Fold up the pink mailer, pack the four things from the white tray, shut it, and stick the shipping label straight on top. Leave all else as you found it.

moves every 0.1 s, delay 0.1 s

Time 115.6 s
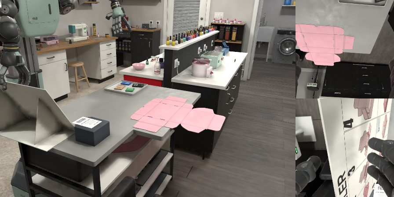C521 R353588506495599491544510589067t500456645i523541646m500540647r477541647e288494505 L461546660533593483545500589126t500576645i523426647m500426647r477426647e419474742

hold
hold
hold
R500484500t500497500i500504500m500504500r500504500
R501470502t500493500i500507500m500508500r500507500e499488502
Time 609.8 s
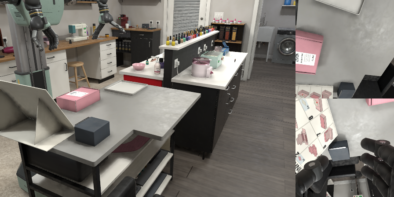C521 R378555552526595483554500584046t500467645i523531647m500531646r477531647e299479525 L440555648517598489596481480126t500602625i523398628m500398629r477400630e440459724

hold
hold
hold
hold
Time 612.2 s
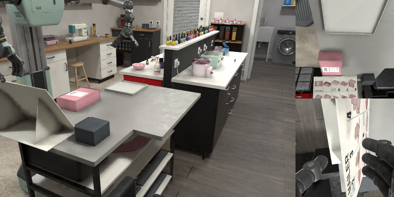C521 R352577501506599513544486588049t500466645i523533647m500533646r477533647e285486525 L457580703486590459589493455126t500602625i523398628m500398629r477400630e412494780

hold
hold
hold
hold
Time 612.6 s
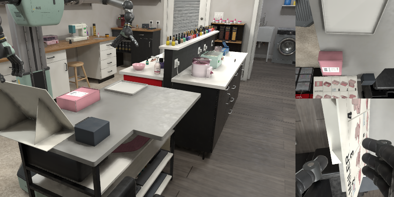C521 R352577501506599513545486588049t500466645i523533647m500533646r477533647e285486525 L457580703486590459589493455126t500602625i523398628m500398629r477400630e413494780

R500500500 L500500499
hold
R498499500
hold
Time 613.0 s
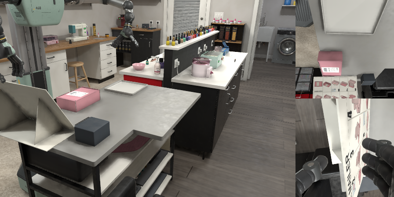C521 R352577501506599513545486588049t500466645i523533647m500533646r477533647e285486525 L457580703486590459589493455126t500602625i523398628m500398629r477400630e413494780

hold
R500508503e506499500
R501517506 Le502499499
R501519506
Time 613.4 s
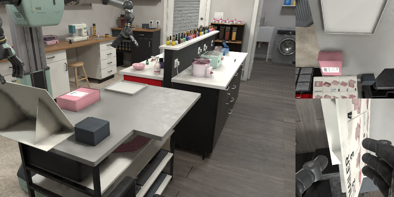C521 R352581502506599513545486588049t500466645i523533647m500533646r477533647e286485525 L457580703486590459589493455126t500602625i523398628m500398629r477400630e413495780

R501517505
R499516503
R499512502
R499507501
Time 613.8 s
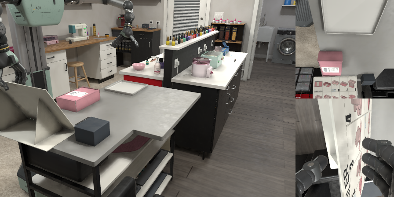C521 R353588503506599513545486588049t500466645i523533647m500533646r477533647e287487524 L457580703486590459589493455126t500602625i523398628m500398629r477400630e413494780

hold
R499499501
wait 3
R498499500
hold
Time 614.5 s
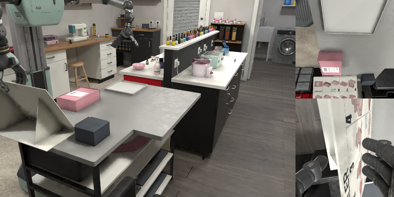C521 R353588503506599512545486588049t500466645i523533647m500533646r477533647e287488524 L457580703486590459589493455126t500602625i523398628m500398629r477400630e413494780

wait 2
Rt500503500i500496500m500497500r500496500
Rt500505500i500495500m500495500r500495500
Ri500495500r500495500
Rt500505500i500495500m500495500r500495500
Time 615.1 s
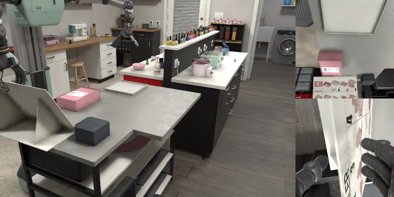C521 R353588503506599512545486588043t500469645i523529647m500529646r477529647e287488524 L457580703486590459589493455126t500602625i523398628m500398629r477400630e413494780

Rt500505500i500495500m500495500r500495500
Rt500505500i500495500m500495500r500495500
Rt500505500i500495500m500495500r500495500
Rt500505500i500495500m500495500r500495500
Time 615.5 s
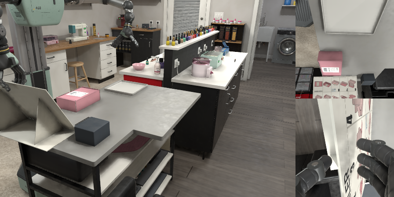C521 R353588503506599512545486588033t500473645i523524647m500524646r477524647e287488524 L457580703486590459589493455126t500602625i523398628m500398629r477400630e413494780

Rt500505500i500495500m500495500r500495500
Rt500505500i500495500m500495500r500495500
Rt500505500i500495500m500495500r500495500
Rt500505500i500495500m500495500r500495500
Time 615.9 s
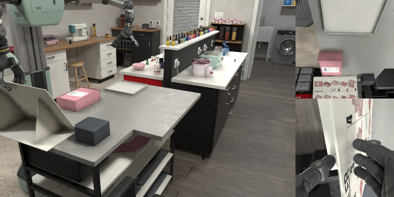C521 R353588503506599512545486588021t500479645i523518647m500518646r477518647e287488524 L457580703486590459589493455126t500602625i523398628m500398629r477400630e413494780

Rt500505500i500495500m500495500r500495500
Rt500505500i500495500m500495500r500495500
Rt500505500i500495500m500495500r500495500
Rt500505500i500495500m500495500r500495500
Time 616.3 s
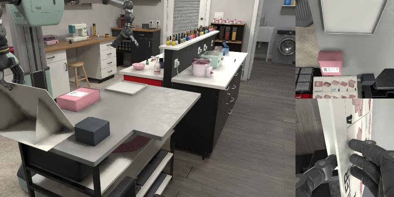C521 R353588503506599512545486588012t500484645i523513647m500513647r477513647e287488524 L457580703486590459589493455126t500602625i523398628m500398629r477400630e413494780

Rt500505500i500494500m500495500r500494500
Rt500505500i500494500m500495500r500499500
Rt500505500i500499500m500495500r500501500
Rt500503499i500497499m500498499r500497499
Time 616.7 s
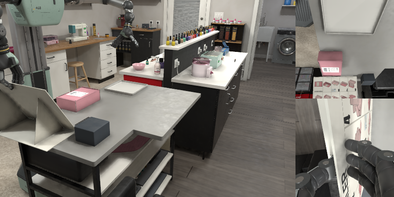C521 R353588503506599512545486588002t500489645i523509648m500509647r477510647e287488524 L457580703486590459589493455126t500602625i523398628m500398629r477400630e413494780

Rt500511494i500493496m500494497r500492497
Rt500518490i500488494m500490495r500488495
Rt500520488i500487494m500488494r500488495
Rt500520489
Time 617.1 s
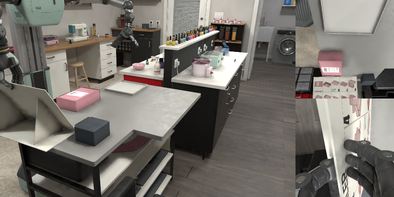C521 R353588503506599513545486588000t500490644i523507646m500507646r477507646e287488524 L457580703486590459589493455126t500602625i523398628m500398629r477400630e413494780

Rm500489495
L499499501
hold
R500497503
R503494509
R505491514
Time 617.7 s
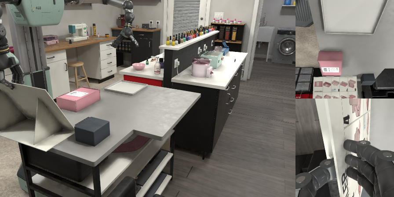C521 R354587505506599513545486588000t500490644i523507646m500507646r477507646e287487524 L457580702486590459589493455126t500602625i523398628m500398629r477400630e413494780

R507490517498500501500
R509489520497500501500
R509489521497500501500
R509490521497500502500
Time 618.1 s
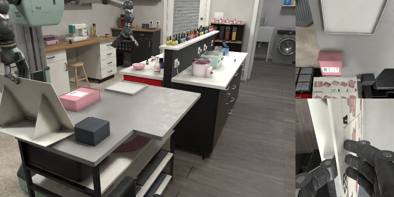C521 R357583513505599509545489589000t500491644i523507646m500507646r477507646e287486524 L457580703486590459589493455126t500602625i523398628m500398629r477400630e413494780

R510491522497500502500
R509492522497500502500
R508492520497500502500
R507490516497500501500
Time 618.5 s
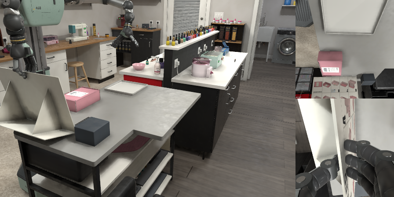C521 R362580522502600504545495589000t500491644i523507646m500507646r477507646e291485524 L457580703486590459589493455126t500602625i523398628m500398629r477400630e413494780

R505486513498500501500
R503482510498499501500
R502479507e505488501
R503476506499498501500e507482502
